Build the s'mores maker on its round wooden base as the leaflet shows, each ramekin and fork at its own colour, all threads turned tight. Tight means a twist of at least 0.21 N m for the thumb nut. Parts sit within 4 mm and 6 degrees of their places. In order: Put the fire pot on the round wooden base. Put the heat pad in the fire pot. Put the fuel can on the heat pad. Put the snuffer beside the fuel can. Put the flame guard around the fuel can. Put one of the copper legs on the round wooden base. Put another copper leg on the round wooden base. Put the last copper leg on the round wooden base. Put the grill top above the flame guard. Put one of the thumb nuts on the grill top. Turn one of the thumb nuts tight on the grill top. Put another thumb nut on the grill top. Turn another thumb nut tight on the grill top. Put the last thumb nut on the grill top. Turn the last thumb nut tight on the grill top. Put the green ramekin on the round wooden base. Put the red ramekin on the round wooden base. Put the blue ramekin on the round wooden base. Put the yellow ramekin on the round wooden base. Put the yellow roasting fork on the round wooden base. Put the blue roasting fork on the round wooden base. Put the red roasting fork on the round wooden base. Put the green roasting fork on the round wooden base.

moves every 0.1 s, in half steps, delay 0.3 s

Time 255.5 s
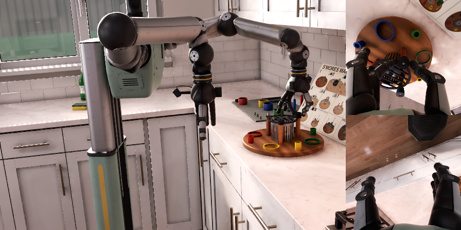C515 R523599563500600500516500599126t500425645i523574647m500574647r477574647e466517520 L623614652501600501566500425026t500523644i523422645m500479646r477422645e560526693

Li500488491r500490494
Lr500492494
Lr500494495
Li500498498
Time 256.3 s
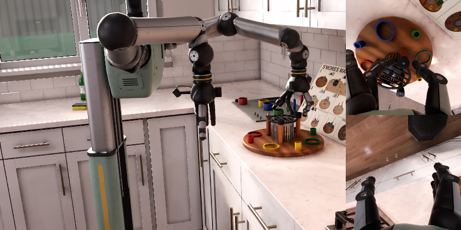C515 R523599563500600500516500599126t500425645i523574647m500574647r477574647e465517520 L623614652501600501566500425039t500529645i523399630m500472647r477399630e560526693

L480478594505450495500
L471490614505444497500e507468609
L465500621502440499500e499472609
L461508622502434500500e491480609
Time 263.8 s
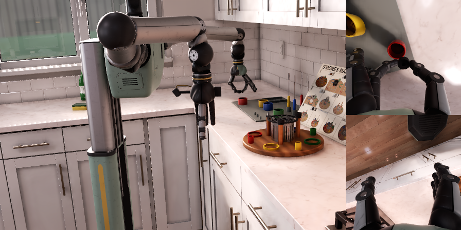C515 R523598564500600500516500599126t500425645i523574647m500574647r477574647e465517520 L590623820502600500404502527021t500521644i523411640m500482646r477411640e521537797

L506484371498500500500e518478488
L504486373e527476482
L503484375r500503501e535482478
L502486372498502501500e543474470
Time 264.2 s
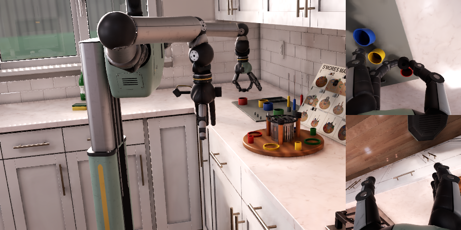C515 R523598564500600500516500599126t500425645i523574647m500574647r477574647e466517520 L593617793503600500404503527021t500521644i523414642m500482646r477416642e520533797

L501488374r500503501e546470464
L503486375e550468457
L501488376e555464448
L499486374e556466442
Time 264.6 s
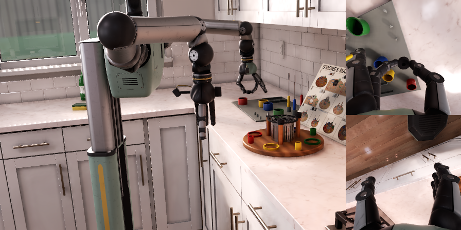C515 R523598564500600500516500599126t500425645i523574647m500574647r477574647e465517520 L594614765503600499404503527021t500521644i523414642m500482646r477420644e526528793

L499486374500502500500e558474436
L501488376e556484434
L501488374e556486426
L501488374499500498500e554486419
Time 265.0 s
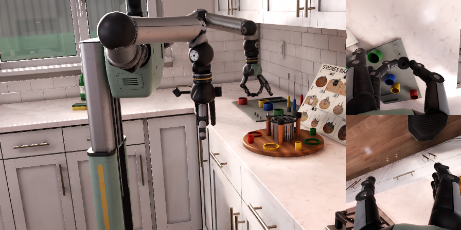C515 R523598564500600500516500599126t500425645i523574647m500574647r477574647e465517520 L594611737502600499404503528021t500521644i523414642m500482646r477421645e538520782

L501490376e548488415
L501492376498502500500e546492409
L501492376498502500500e541496403
L500496378e536498400
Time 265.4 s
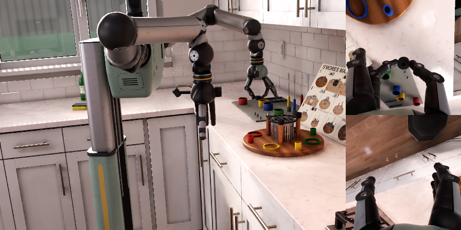C515 R523598564500600500516500599126t500425645i523574647m500574647r477574647e465517520 L595609709503600500404503528021t500521644i523414642m500482646r477421645e550517765

L501498376e531504394
L500502388499500498500e523506401
L497506413e514508421
L499504448e507506450
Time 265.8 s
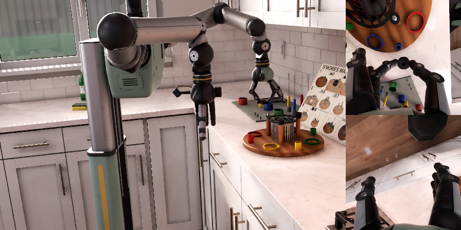C515 R523599563500600500516500599126t500425645i523574647m500574647r477574647e465517520 L595608681503600499404503529021t500521644i523414642m500482646r477421645e559515744

L498502483
hold
hold
L498498501498502500500
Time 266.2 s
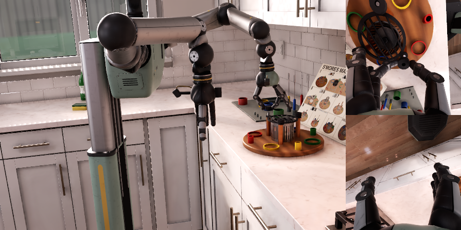C515 R523599563500600500516500599126t500425645i523574647m500574647r477574647e465517520 L596609661504600499404504529021t500521644i523414642m500482646r477421645e562516726

hold
hold
L499498504
L499500506
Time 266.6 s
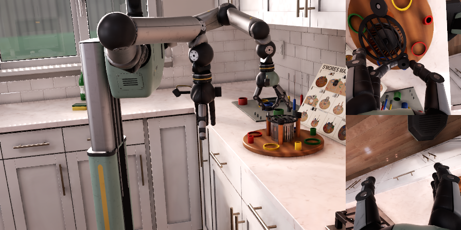C515 R523598564500600500516500599126t500425645i523574647m500574647r477574647e465517520 L596609660504600498405505530021t500521644i523414642m500482646r477421645e562516726

L498502508
L498504508
hold
L497500503
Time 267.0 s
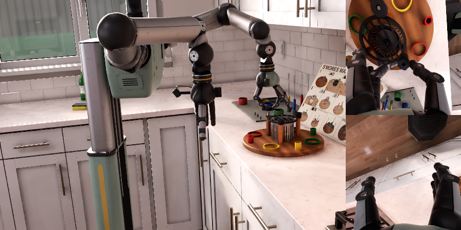C515 R523599563500600500516500599126t500425645i523574647m500574647r477574647e465517520 L596609660504600498405505530021t500521644i523414642m500482646r477421645e562517726

hold
hold
hold
hold
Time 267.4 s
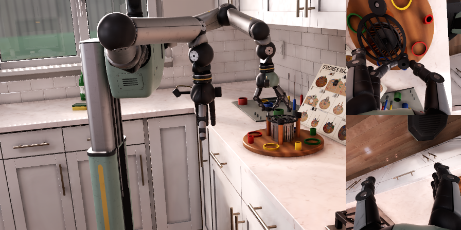C515 R523599563500600500516500599126t500425645i523574647m500574647r477574647e465517520 L596610661504600498405505530021t500521644i523414642m500482646r477421645e563517727

L499500504
L499500506
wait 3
L498500501
L496504499
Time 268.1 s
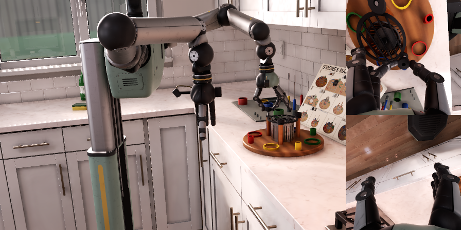C515 R523599563500600500516500599126t500425645i523574647m500574647r477574647e465517520 L596610662504600498405505530021t500521644i523414642m500482646r477421645e563517727

L496508499
L498508501
hold
hold
hold
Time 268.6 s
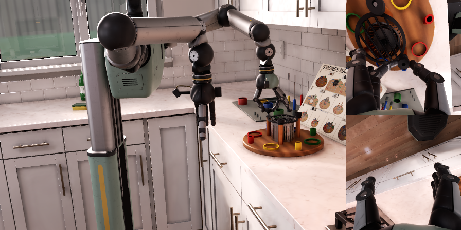C515 R523599563500600500516500599126t500425645i523574647m500574647r477574647e465517520 L595611661504600498405505530021t500521644i523414642m500482646r477421645e563518727

L498502501500502500500
L498506501500504500500
L497508503500506500500
L497506503500516500500
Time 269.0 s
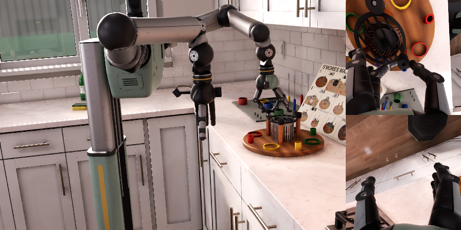C515 R523599563500600500516500599126t500425645i523574647m500574647r477574647e465517520 L595612661504600498405505530021t500521644i523414642m500482646r477421645e563518727

L498504501502556499500
L496500501503596497500e495478486
L496498501505612497500
L496498501504614499500
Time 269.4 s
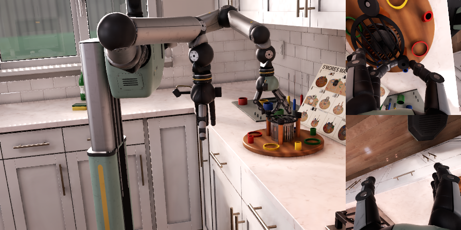C515 R523599563500600500516500599126t500425645i523574647m500574647r477574647e465517520 L595614661504600498409504542021t500521644i523414642m500482646r477421645e563519727

L495498503504616499500e491472485
L495500503503616497500
L495498503503616497500e490470483
L495498505504616499500
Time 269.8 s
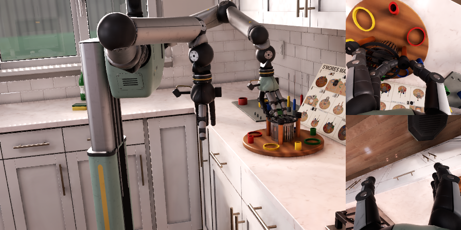C515 R523599563500600500516500599126t500425645i523574647m500574647r477574647e465517520 L595614661504600499471503596021t500521644i523414642m500482646r477421645e562514724

L495498505504616499500m500510497
L495500505505616497500e487474478
L497498505505616497500t500493498
L496498507505616497500t500493498m500509497
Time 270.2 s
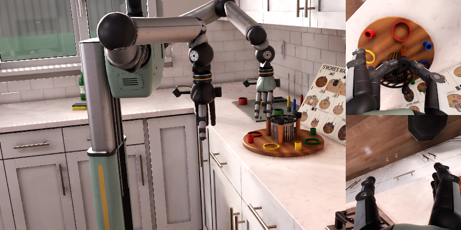C515 R523599563500600500516500599126t500425645i523574647m500574647r477574647e465517520 L595614661504600498556499583021t500521644i523414642m500482646r477421645e559507722

L499498506504612499500e495488486
L499498506504612499500t500494499m500507498e500498492
L499500506505610497500e499500496
L499498506503610497500m500506498r500499500e500502498
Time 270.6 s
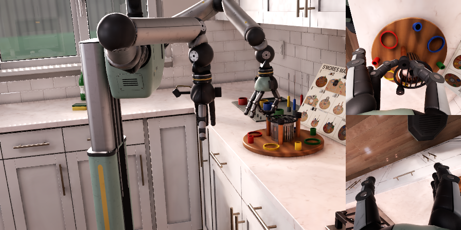C515 R523599563500600500516500599126t500425645i523574647m500574647r477574647e465517520 L595614661505600498599496510021t500522645i523414642m500483646r477421645e556501718

L499498504502610499500t500494498i500499499m500505498r500498499e502504499
L501500504504610499500t500495498i500498499m500504499r500497498e501502494
L499498504505608497500i500498498m500503499r500495498e501504496
L500498502503612497500i500497498r500494497e502504499
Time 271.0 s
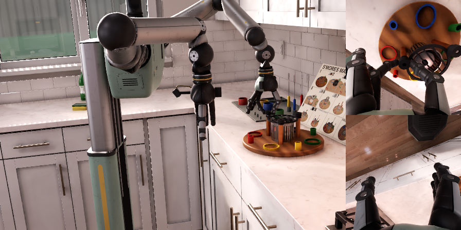C515 R523599563500600500516500599126t500425645i523574647m500574647r477574647e465517520 L595614662504600498573496432022t500523645i523414642m500483646r477421645e556500717

L500498502502610499500i500496497m500504499e502506499
L500498502505610497500t500494498m500506498r500499499e503506497
L500498502505610497500t500493498i500495497m500508498r500503501e504508499
L498498501504612499500i500498498r500505502
